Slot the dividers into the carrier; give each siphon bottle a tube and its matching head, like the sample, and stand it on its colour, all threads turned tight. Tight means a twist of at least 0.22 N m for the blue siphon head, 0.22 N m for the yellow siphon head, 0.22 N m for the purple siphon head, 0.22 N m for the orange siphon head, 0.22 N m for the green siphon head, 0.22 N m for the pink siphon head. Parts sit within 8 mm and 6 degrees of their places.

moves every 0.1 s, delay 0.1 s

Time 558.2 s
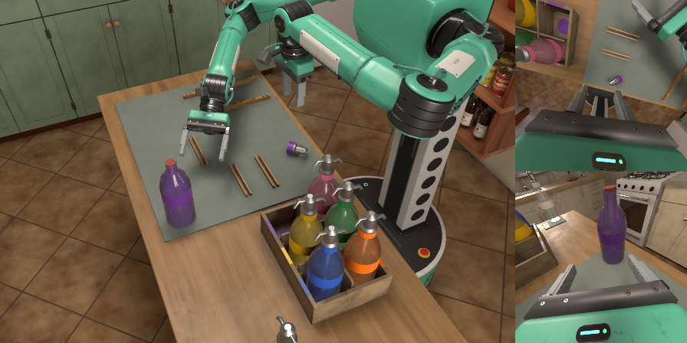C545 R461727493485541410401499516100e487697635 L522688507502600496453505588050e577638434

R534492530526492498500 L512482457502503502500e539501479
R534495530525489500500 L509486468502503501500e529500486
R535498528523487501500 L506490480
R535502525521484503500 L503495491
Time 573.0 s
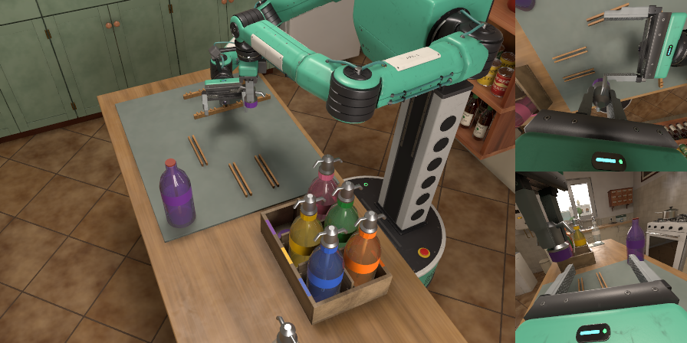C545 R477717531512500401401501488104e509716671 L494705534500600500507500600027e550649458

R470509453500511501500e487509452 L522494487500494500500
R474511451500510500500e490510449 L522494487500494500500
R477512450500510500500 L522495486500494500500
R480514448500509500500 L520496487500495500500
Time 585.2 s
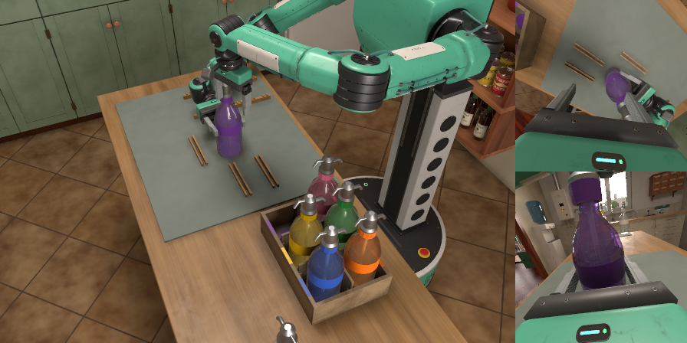C545 R479733529547499412412500453079e505720656 L481701520499600500426499567094e553640457

L510499545500485501500e486494525
L529499537501484501500e496491510
L541499523501484500500
L543500501501484500500
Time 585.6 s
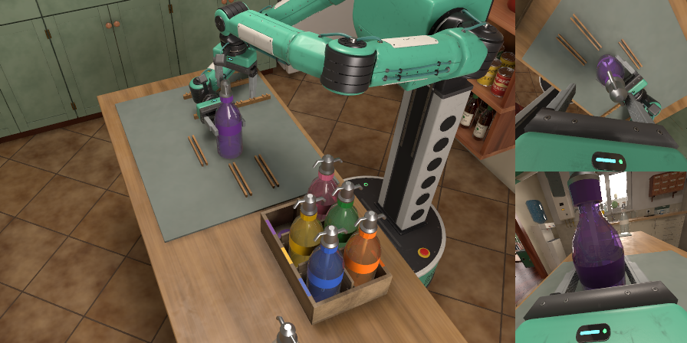C545 R479733530547499412412499453079e505720656 L486702537498600500412499548094e547637466

L537500483500484500500
L520499471500484500500
L500499467500485499500
L480500476500485499500
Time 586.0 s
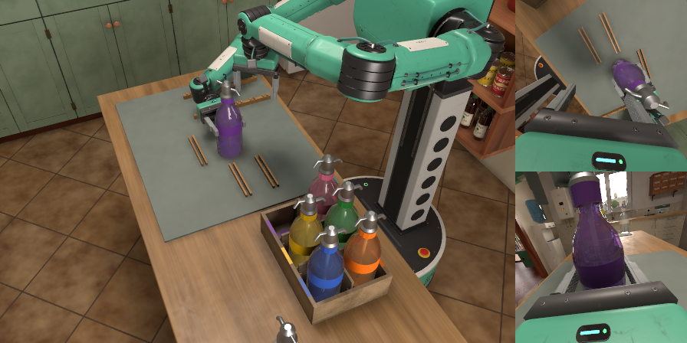C545 R479733529547500412412500453079e505720656 L498702531498600500404498528094e554635457

L467500490500484500500
L464500511500484500500
L469500529500484500500
L485499543500484501500
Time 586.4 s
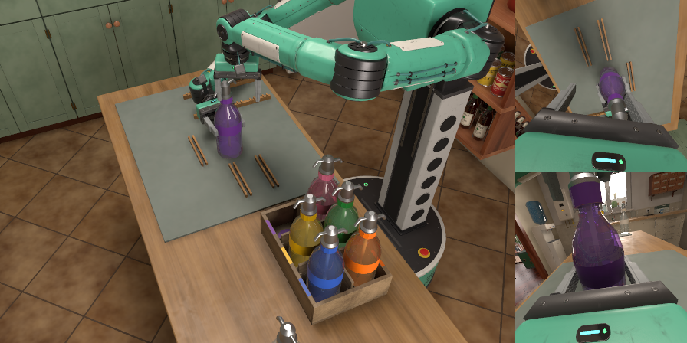C545 R479733529547499411411501453079e505720656 L484702528500600500400500503094e551636460

L503499547500484501500
L523499538500485501500
L532499523500486501500
L512499499500491500500
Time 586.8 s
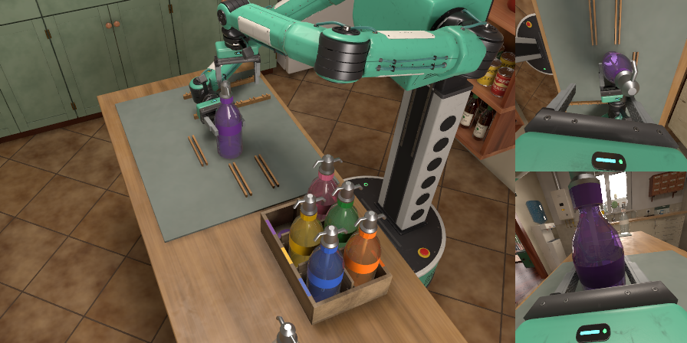C545 R479733530547499412412500453079e505720656 L487702546499600499402499480095e545635473

L484499480
L468500470501499500500
L468500470
L481499481
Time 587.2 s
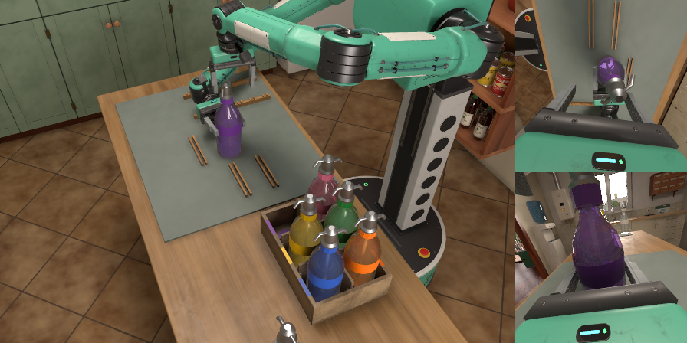C545 R479733529547499412412500453079e505720656 L480703538499600500404499474094e545635471

L495498493
hold
hold
L503499501500500500460
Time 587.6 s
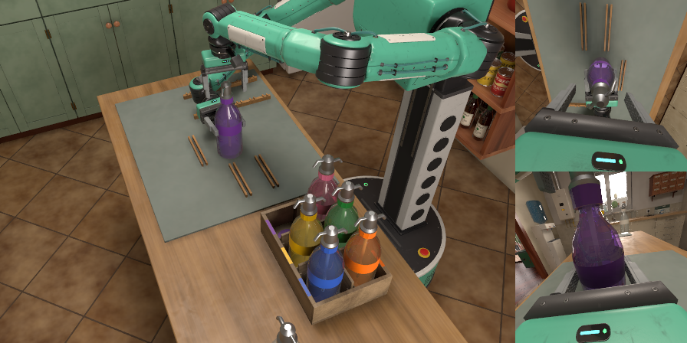C545 R479733529547499412412500453079e505720656 L477702535499600500403499474094e545636471

L504499502500500500460
L504499502500500500460
L503499501
L503499500500500500460
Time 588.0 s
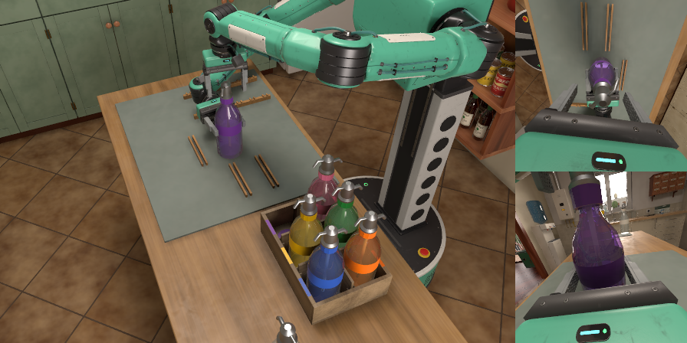C545 R479733529547499412412500453079e505720656 L477703535499600500403499474078e545636471

L502499500500502500460
L502499500500515500460
L502499500500530500468
R500498499500500500500 L503500500500538500500
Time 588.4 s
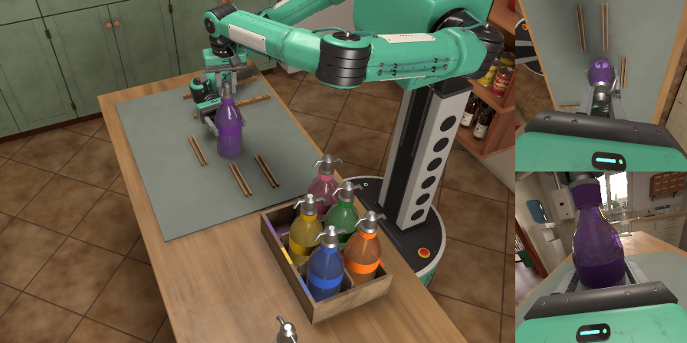C545 R479733529547499412412499453079e505720656 L477702535499600500402499482027e545637471

L503500500500540500500
L503500500500540500500
L503500500500539499500
L503500501500541499500
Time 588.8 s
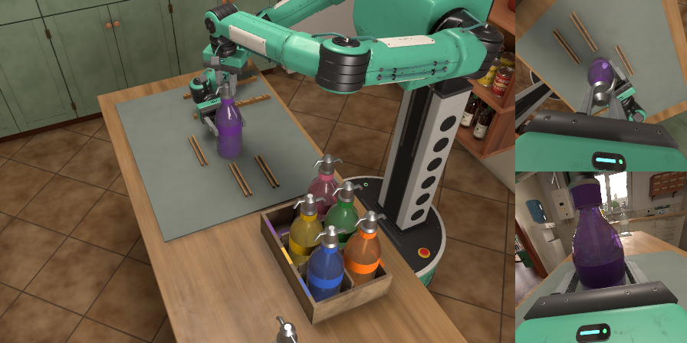C545 R479733529546500411411500454079e505720656 L477702535498600500410498543027e545639470

L503500500500542499500
L503500500500541499500
L503500499499538500500
L502500500500524500500
